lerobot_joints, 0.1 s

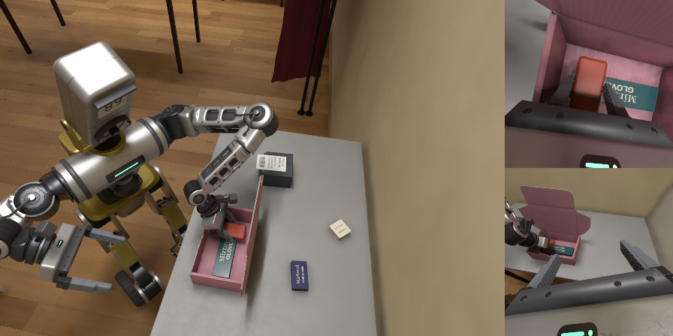R joints 60 85 -21 143 -80 56 8, 353 -170 327, 65 60 -46, 74 -63 23, 110. L joints 112 30 -126 135 -114 81 142, 359 166 49, 40 27 -88, 57 -82 0, 55. Torso joints 318. Base. Camera 742 -166 977, -43 48 -77, 72 70 3
{"right_j1.pos": 60.4, "right_j2.pos": 84.6, "right_j3.pos": -20.5, "right_j4.pos": 142.8, "right_j5.pos": -80.4, "right_j6.pos": 56.3, "right_j7.pos": 8.0, "right_grip.pos": 100, "left_j1.pos": 111.9, "left_j2.pos": 29.8, "left_j3.pos": -126.1, "left_j4.pos": 135.3, "left_j5.pos": -113.9, "left_j6.pos": 81.0, "left_j7.pos": 142.0, "left_grip.pos": 50, "t1.pos": 318.3, "forward.pos": 0.0, "left.pos": 0.0, "turn_left.pos": 0.0}

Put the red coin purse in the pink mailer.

{"right_j1.pos": 60.5, "right_j2.pos": 84.5, "right_j3.pos": -20.5, "right_j4.pos": 142.7, "right_j5.pos": -80.4, "right_j6.pos": 56.4, "right_j7.pos": 8.0, "right_grip.pos": 100, "left_j1.pos": 111.3, "left_j2.pos": 30.0, "left_j3.pos": -126.1, "left_j4.pos": 135.4, "left_j5.pos": -114.3, "left_j6.pos": 81.3, "left_j7.pos": 142.1, "left_grip.pos": 72, "t1.pos": 318.1, "forward.pos": 0.0, "left.pos": 0.0, "turn_left.pos": 0.0}
